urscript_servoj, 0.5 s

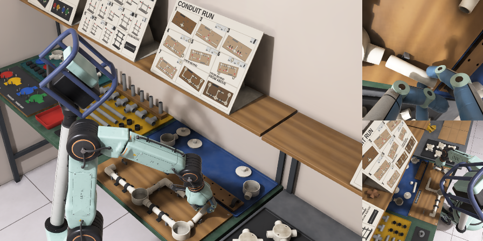R joints 15 -13 119 19 49 -47, 407 -48 57, 27 12 -96, 89 35 29, 24, tips 0 27 107, 14 7 148, -15 8 148. Torso joints 17. Base. Camera -88 -1115 1294, 29 76 -58, 93 -36 0
servoj([0.2661, -0.2299, 2.0729, 0.3294, 0.8494, -0.8192])
rq_move(212)
set_thumb([0.000, 0.027, 0.107])
set_index([0.014, 0.007, 0.148])
set_middle([-0.015, 0.008, 0.148])
set_torso([0.017])
set_base([0.000, 0.000, 0.0000])

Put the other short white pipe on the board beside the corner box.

servoj([0.2464, -0.2089, 2.0628, 0.2493, 0.8817, -0.7560])
rq_move(239)
set_thumb([0.000, 0.026, 0.107])
set_index([-0.007, 0.006, 0.139])
set_middle([0.006, 0.006, 0.139])
set_base([0.000, 0.000, -0.0003])
